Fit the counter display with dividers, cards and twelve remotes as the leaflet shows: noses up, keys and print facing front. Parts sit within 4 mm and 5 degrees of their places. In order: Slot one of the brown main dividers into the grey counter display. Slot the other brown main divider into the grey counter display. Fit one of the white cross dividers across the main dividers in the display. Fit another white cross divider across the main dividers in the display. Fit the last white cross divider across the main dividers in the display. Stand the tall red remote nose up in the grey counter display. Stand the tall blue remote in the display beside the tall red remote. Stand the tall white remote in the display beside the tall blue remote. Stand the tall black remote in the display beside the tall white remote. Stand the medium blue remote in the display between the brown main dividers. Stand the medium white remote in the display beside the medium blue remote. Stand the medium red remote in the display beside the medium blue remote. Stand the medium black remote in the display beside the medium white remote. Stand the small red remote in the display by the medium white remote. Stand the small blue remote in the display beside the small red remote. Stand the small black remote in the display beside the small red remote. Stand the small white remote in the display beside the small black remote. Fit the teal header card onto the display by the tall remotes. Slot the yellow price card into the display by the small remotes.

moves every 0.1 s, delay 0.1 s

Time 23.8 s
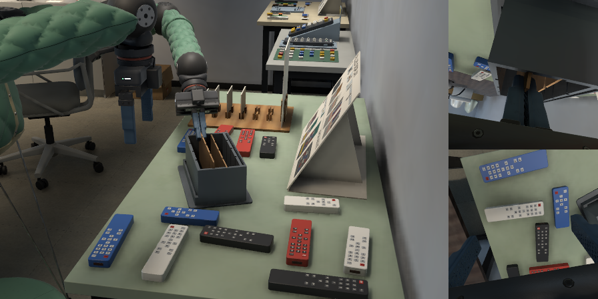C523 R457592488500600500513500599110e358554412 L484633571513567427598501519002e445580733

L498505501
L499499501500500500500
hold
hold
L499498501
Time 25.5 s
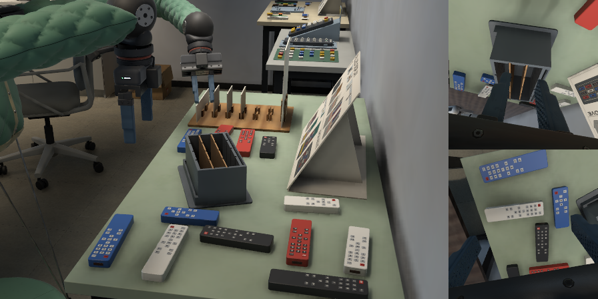C523 R457592488500600500513500599110e358554412 L486613605507584446600497507030e429564752

L504494563513505500500e479494520
L504495565514505500500e479495519
L504497564513506500500e480496517
L504498565513506501500
L504501567514505501500
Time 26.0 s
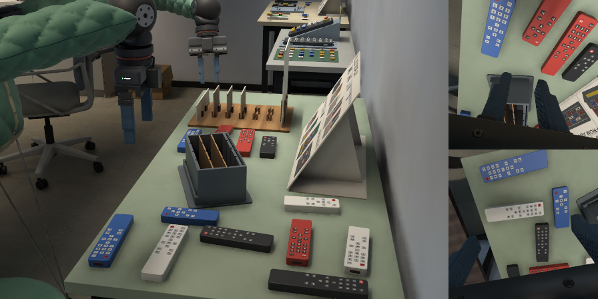C523 R457592488500600500513500599110e358554412 L489610639503594466600496496030e415561764

L504503565514505500500
L504505564514505500500e483501513
L504508563513505500500e484500511
L504512558512505500500e486501509
L504516548511504500500
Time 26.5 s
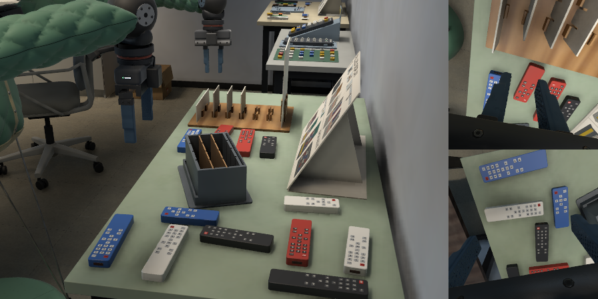C523 R457592488500600500513500599110e358554412 L491613673501599489599498486030e404562773

L502517532509503500500
L501517518507502500500
L500510508
hold
hold
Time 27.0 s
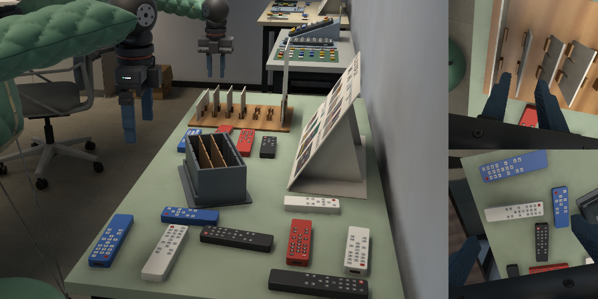C523 R458592489500600500513500599110e358554412 L492621686500600500598500482030e402564774

hold
hold
hold
L500499498
hold
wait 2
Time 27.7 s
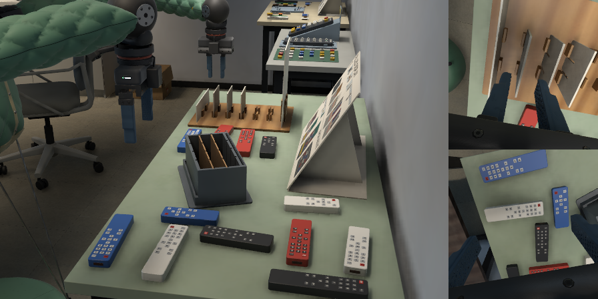C523 R457592488500600500513500599110e358554412 L493621685500600500598500482030e402564774

L498512500
L498525501
L498529501
L499525500
L499518500
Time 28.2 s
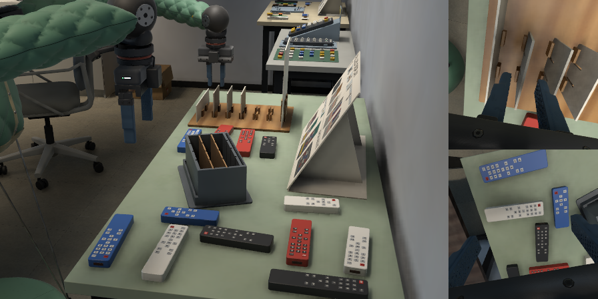C523 R457592489500600500513500599110e358554412 L492631685500600500598500482030e402567774

L499511500500500500470
L499505500
hold
hold
L499497500
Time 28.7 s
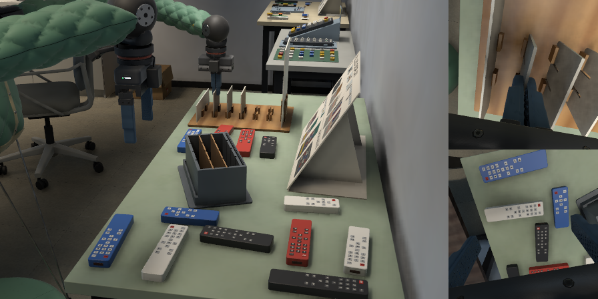C523 R457592488500600500513500599110e358554412 L492636685500600500598500482002e403569774

L499487500
L499474497500498500500e506491496
L498464484500490500500e513486491
L498459468500481500500e523485484
L498465454500475500500e531484477
